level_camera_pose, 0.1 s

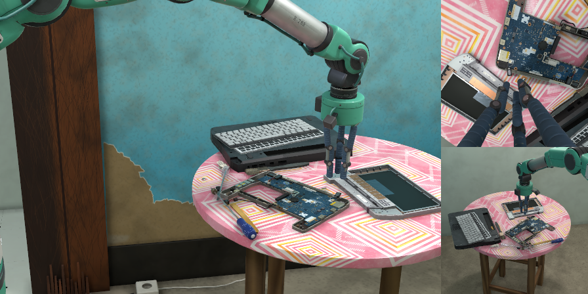R 295 755 1657, -1 100 0, -96 -1 -26, 23. Camera 821, 0 39 92, 100 -1 0
R574689664499600500404499474023

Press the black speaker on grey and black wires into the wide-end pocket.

R577688662500600500401500490023
